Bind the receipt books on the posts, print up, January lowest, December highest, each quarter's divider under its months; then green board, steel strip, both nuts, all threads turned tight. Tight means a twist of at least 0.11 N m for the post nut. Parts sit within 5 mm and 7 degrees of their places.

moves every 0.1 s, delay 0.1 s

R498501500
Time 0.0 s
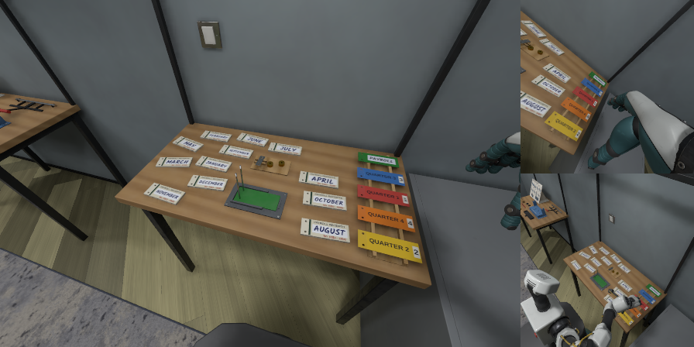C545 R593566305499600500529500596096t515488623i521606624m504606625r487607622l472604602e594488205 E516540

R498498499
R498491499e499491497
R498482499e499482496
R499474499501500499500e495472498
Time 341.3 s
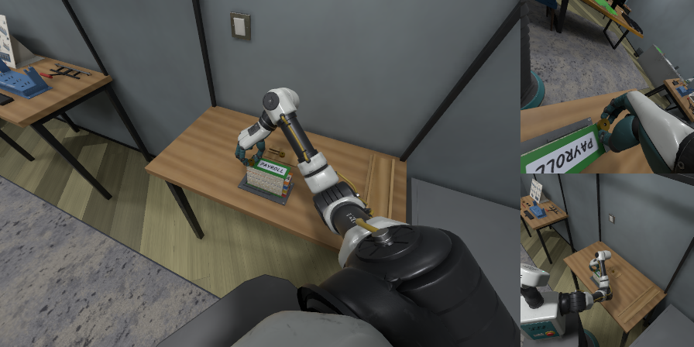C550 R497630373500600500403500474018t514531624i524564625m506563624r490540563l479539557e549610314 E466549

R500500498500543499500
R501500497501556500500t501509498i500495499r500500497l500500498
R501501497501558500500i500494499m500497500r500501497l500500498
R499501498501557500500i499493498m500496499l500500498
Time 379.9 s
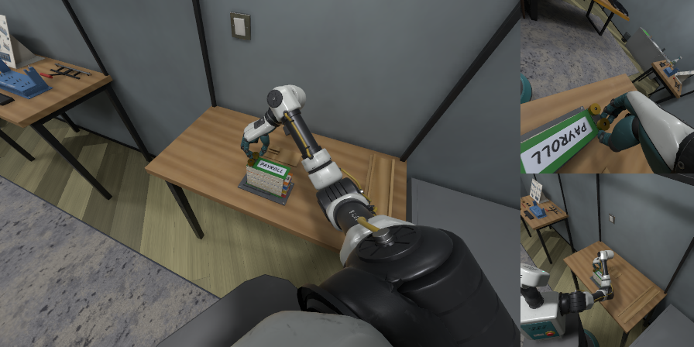C550 R500630381501600500402501481020t515529624i524564626m506564625r490540566l478539559e548606317 E466549

R502500498500530500500t501509498i499497499m500498499r500500497l501500497
R502500498500550500500t501506499i500499500m500499500
R500500497501558500500t501506499i500496499m500498500r500500497
R499501497501559500500m500497499r500500497l501500498
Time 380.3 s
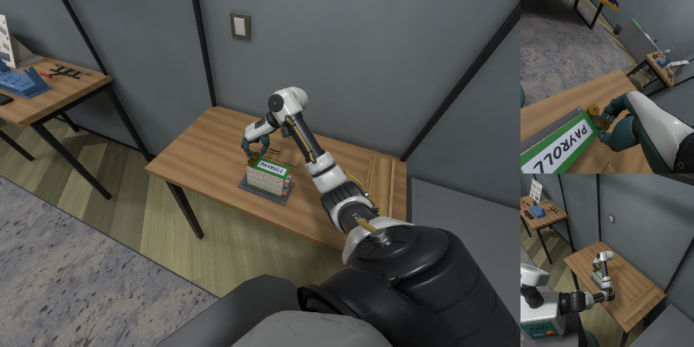C550 R501630381501600500403501524019t514531624i524565626m506564625r490540563l479539557e557612309 E466549

R499501498501558500500t502506498i499493498m500496498l501501498
R499501498501556500500t502508497m500495498r500500497l501501498
R499500498501555500500t503509497l500500498
R499500498501551500500t501507498i499496499m500498499l500500499
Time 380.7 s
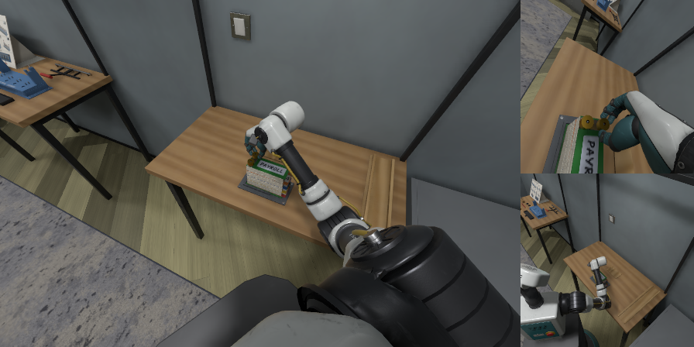C550 R501630381500600500448500585017t514531624i524564625m506562624r490540560l479540554e544623298 E466549

R499500498500534499500t500502500i500499500m500501500r500500501l500500501
R498500498500511499500t500499500i500502500m500502500
R499500499500482499500t500497500i500504500m500504500
R499500500500459499500t500497500i500504500m500504500
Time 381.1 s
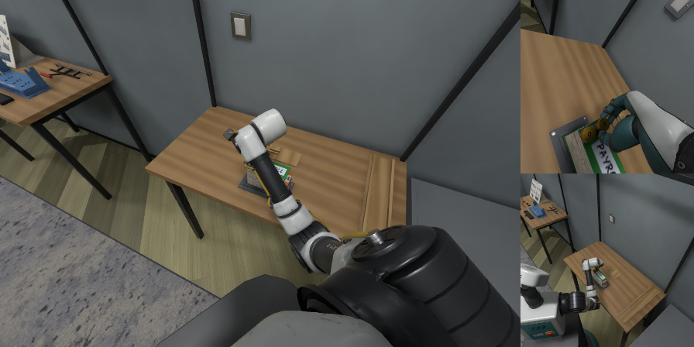C550 R501630381500600500481500598020t514530624i524565625m506564624r490540560l479540555e537625296 E466549

R500500499500448499500m500502500
R500500499500445500500t501498500r500500502l500500501
R499500498499444500500m500501501l500499502
R498499499499442501500t501502501i499497500m500500501r500500505l500499504
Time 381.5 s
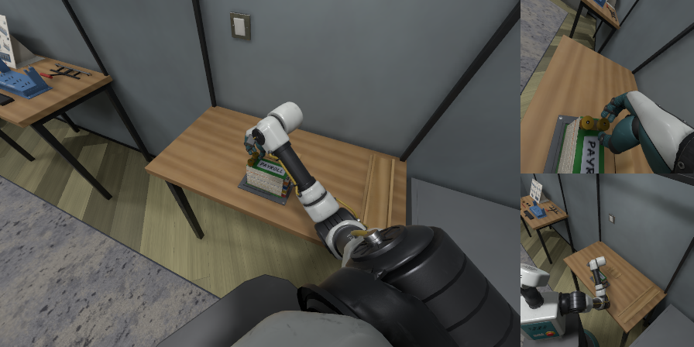C550 R501630381501600500422501563026t514527624i525569626m506567624r490540562l479540556e555615305 E466549

R498500499499440501500t501504501i499494500m500497501
R499499499499440501500m500496500
R498498498500455501500t500501500i500499500m501500500
R498498498500478501500t500504498i499497498m500500499
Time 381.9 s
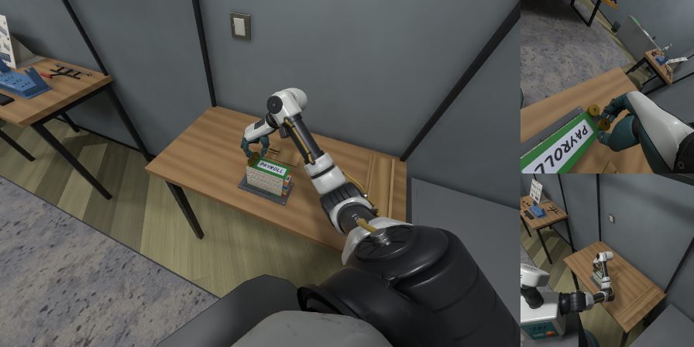C550 R501630382501600500401501488021t515530625i524565626m506565625r490540566l479539559e549606317 E466549

Rt501509497i499496498m500498499r500500497l500501498
R501500497t501507498i500497499m500498499l501500497
Rt501504499i500498500m500499500r500500497l501500497
R500500498500507500500i500497500r500500497l501500498
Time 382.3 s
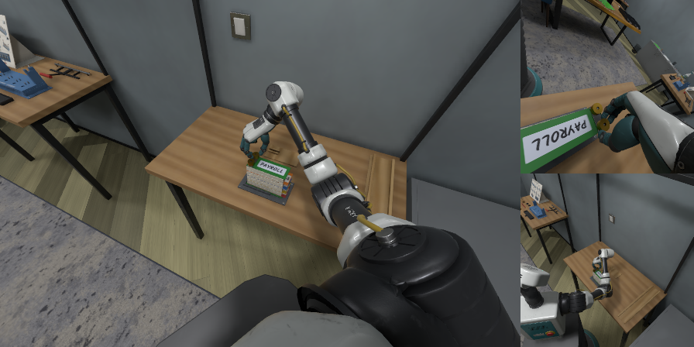C550 R501630381500600500403500477019t515531624i524565625m506564624r490540563l479539557e548606317 E466549

R500501498500528500500t501505499r500500497l500500498
R501501498500547500500t501504499l500501498
R501500497501557500500r500501498
R500500498501558500500t502505499i499497499l500501499
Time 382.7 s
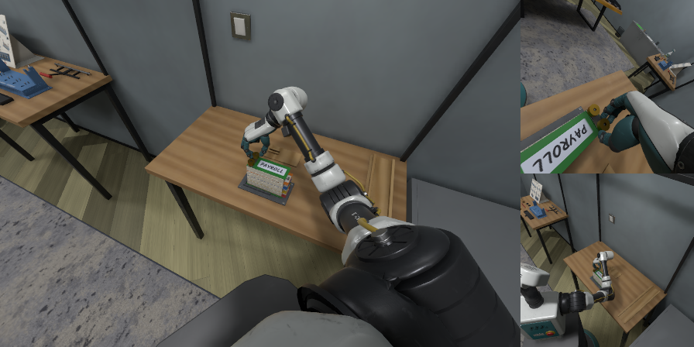C550 R501630381500600499402501520019t515531624i524565626m506565625r490540560l479540554e557611309 E466549

R499500498501558500500i499496499m500497499l500501499
R499500498501556500500t501506499i499495499m500496499r499501498l500501498
R500500498501555500500t501507498i499495498m500496498
R500500498501553499500m500497499
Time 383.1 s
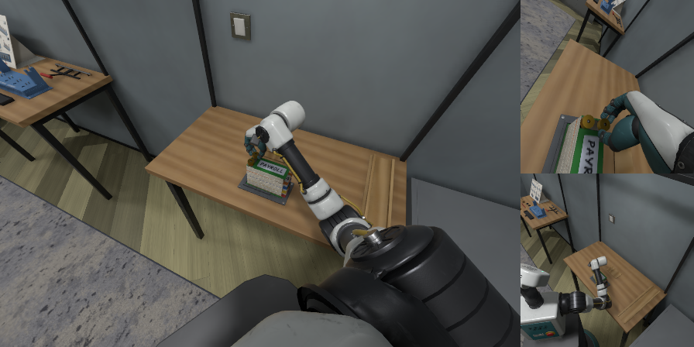C550 R501630381500600500445500584018t515531624i524564626m506564625r490541558l478541553e545622298 E466549

R500500498500537499500t500502500i500499500m500499500r500500501l500500501
Rt500499500i500501500m500502500
R501500500500487499500t501497500i500503500m500504500
R500501500500463499500t500497500i500503500m500504500
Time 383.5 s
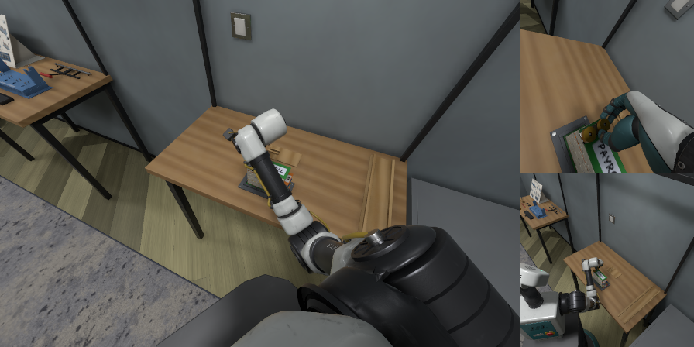C550 R501630381500600500483500599020t515530624i524566625m506565625r490541559l478541553e536625295 E466549

R500500499500449499500i500503500
R500500498500445500500t500499500
R499500499500443501500t500498500r500500502l500499501
R498499499500441501500l501498503
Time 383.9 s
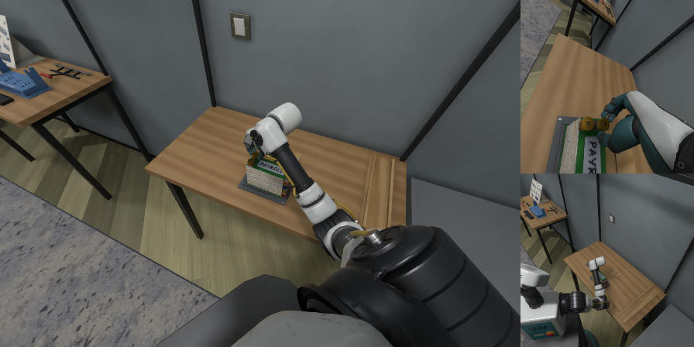C550 R501630381501600500425501566026t515528624i524569625m506568625r490541559l478541553e555616305 E466549

R498499499499440501500t500504500i499495500m500496500r500499507l501498506
R499499499499439501500t500504500
R499498498500451502500i500495500m500496500
R499498497500474502500t499500500i500499500m500501500r500500501
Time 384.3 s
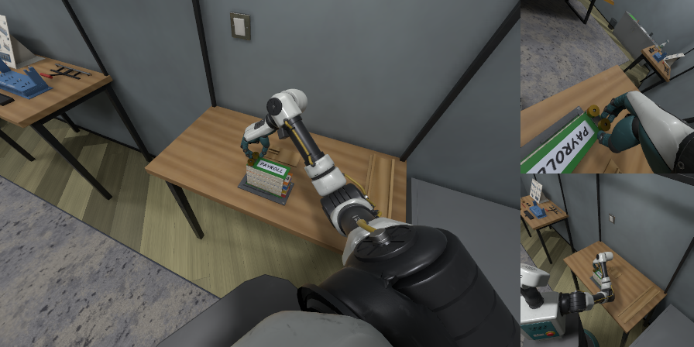C550 R501630382501600500400501491021t515530624i524566626m506565625r490540566l479539559e549607316 E466549

R500499497500504500500t500505498i500498499m500500499r500500499l500500499
R501500498500533499500t500509498i499497499m500498499r500500497l500500497
R501500498501552499500t501510497i499496499m500496499l501500497
R500500498501558500500t502509498i499494498r500500497
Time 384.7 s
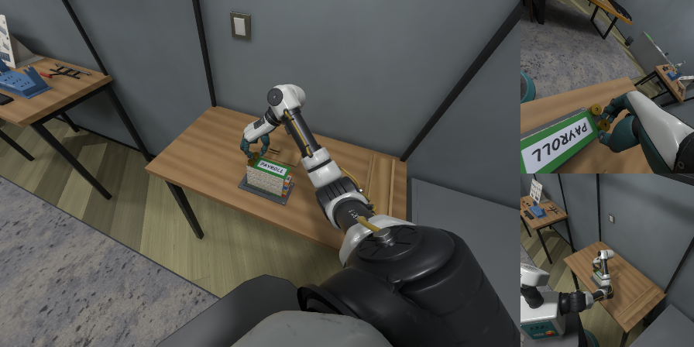C550 R501630381501600500400501506018t514532624i524565625m506564624r490540564l479539558e556610311 E466549

R499500498501558500500i499493498m500496499r500500497l501501497
R499500498501557500500
R499500498501556500500r500500497
R499500498501554500500t503509498r500500497l500500498
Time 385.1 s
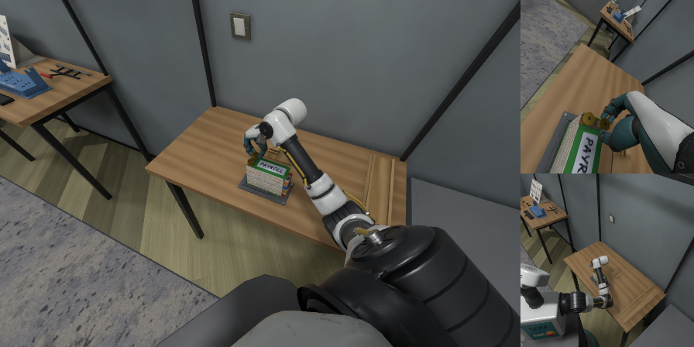C550 R501630381500600500435500576017t514532624i524564625m506563624r490540561l479540555e549621300 E466549

R499500498501548500500t502506499i499496499m500498500r500500499
R499500498501531499500t500502500i500499500m500499500r500500501l500500501
R499500498500508499500t500499500i500502500m500502500
R499501499500480499500t500497500i500504500m500504500
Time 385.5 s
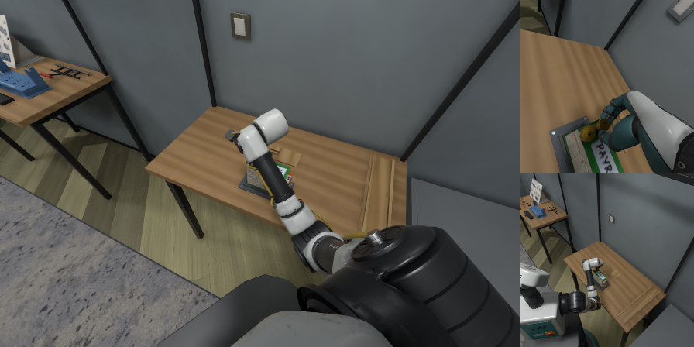C550 R501630381500600500484499599018t514531624i524565625m506563625r490540560l479540554e535625295 E466549

R500501499500458499500
R500500499500447499500i500502500
R499499499499445500500t500498500m500501500r500500502l500500501
R498500499499443500500t501498500m500501500l500499502
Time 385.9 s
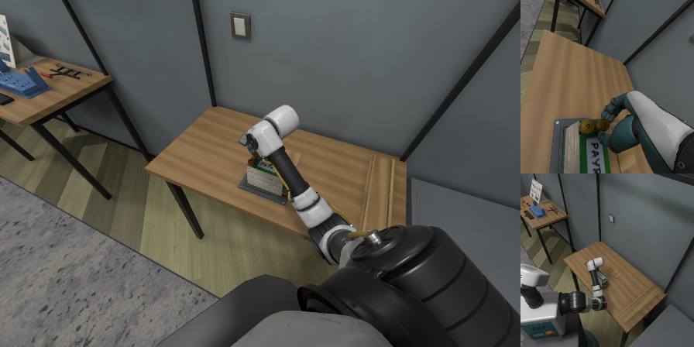C550 R501630381501600500434501575024t514528624i524568625m506566625r490540561l479540555e553618303 E466549

R498500499499441501500t501503500i500497500m500498500r500500505l500499505
R499500499499440501500i500496500m500496500
R499499498499441501500i500496500
R498498497500457501500t501500500i499500500m500501500
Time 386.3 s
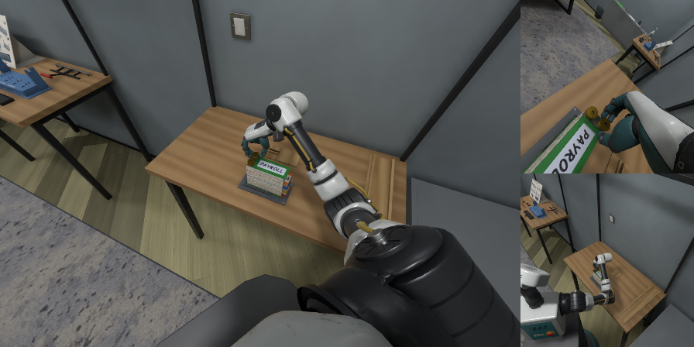C550 R501630382501600500400501505021t515530624i524566625m506565625r490540566l478539559e551608315 E466549

R498498497500482501500t501504498i499498499m500500499r500500499l500500499
R501500498500514500500t501509498i499497499m500498499r500500497l501500497
R502500498500540500500t501510497
R501500497501555500500t501508498r500500497l501501497
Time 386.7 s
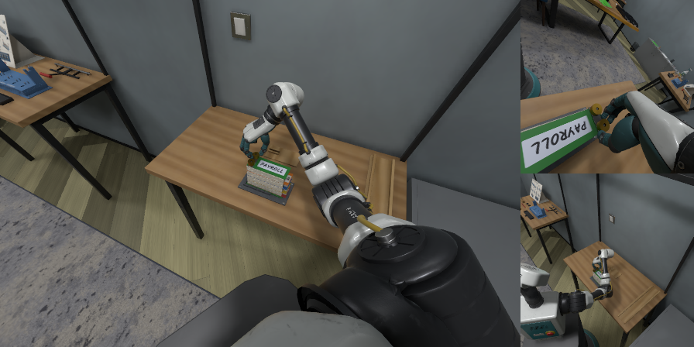C550 R501630381501600500400501493018t514531624i523565625m506564624r490540564l479539558e554608313 E466549

R500500497501559500500i500496499r500500497l501501497
R499500498501558500500i499495499m500497499
R498500498501557500500t502507498i499493498m500495498r500500497l500500498
R498500498501556500500r500500497l500500498
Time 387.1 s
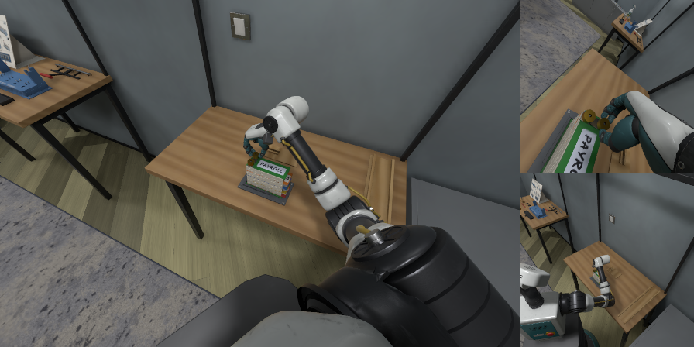C550 R501630381500600499425501566018t514532623i524565625m506564624r491540561l479540555e552619302 E466549

R499500498501555500500t502508498l500500498
R499500498501544499500t501504499i500497499m500499499r500500499l500500499
R499500498501527499500t500501500i500501500m500501500r500500502l500500501
R499500498500500499500t500498500i500503500m500503500r500500502
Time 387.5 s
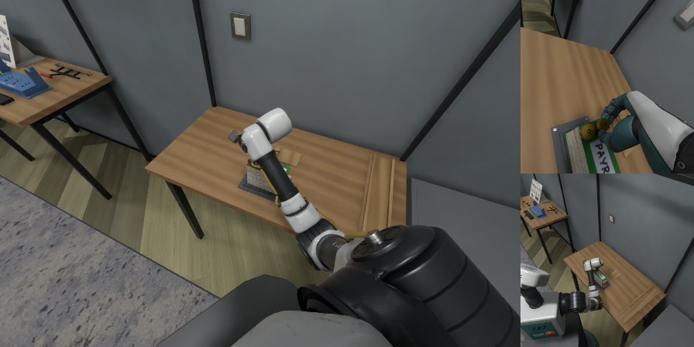C550 R501630381500600500481500598018t514531624i524564625m507563624r491540558l479540553e534625295 E466549

R500500499500472499500t500498500i500503500m500503500
R500500500500453499500
R500500499500446500500
R499500499499445501500t501498500m500501501r500500502l500500502
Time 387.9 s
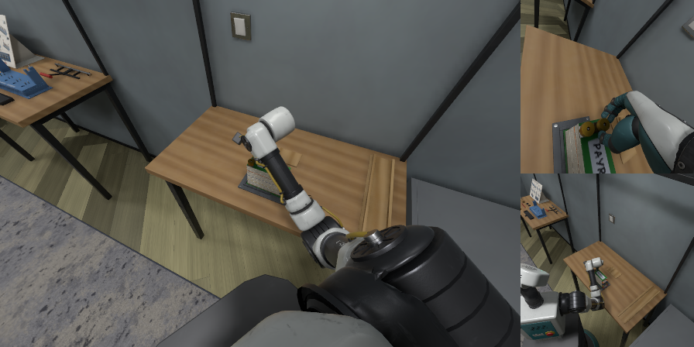C550 R501630381501600500444501583023t514529624i524567625m507566624r491540560l479540554e550620301 E466549

R498500499499443501500t501497500m500501501
R498499499499442501500t501503501i500497501m500497501r499500505l500499505
R498499499500440501500t500503501
R499499498500445501500i500496500m500496500
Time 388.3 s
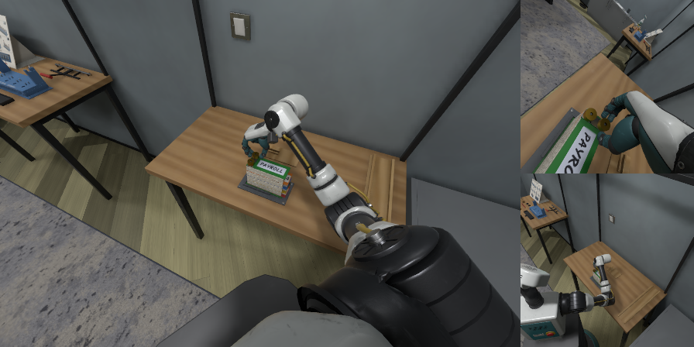C550 R501630381501600500402501520023t515529624i524567626m507566625r490540564l479539558e554609313 E466549

R498498498500464501500t500501499i500499499m500499499
R499499497t501506498i499497499m500498499r500501499l500500499
Rt501510497i499496499m499497499r500500497l501500497
R501500497500500500500t501507498i500498499m500498499
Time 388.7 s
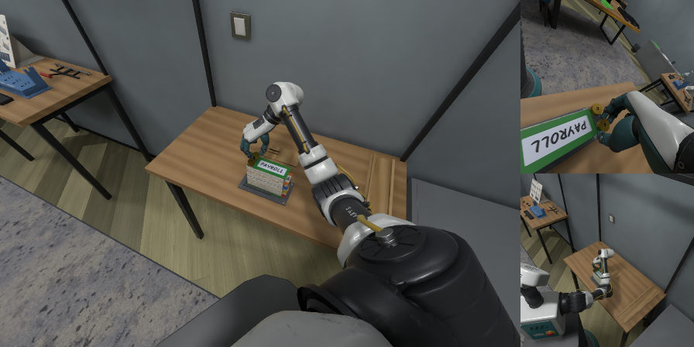C550 R501630381500600500403500478019t515530624i523564625m507563624r490540565l478539559e548606317 E466549

Rt501504499m500499500r500500497l501501497
R499500498t502505499i500497499m500498499r500500497l501501498
R499500498500514500500t502506498l501501498
R500500498500536500500t502508498i499496499m500497499r500500497l500500498
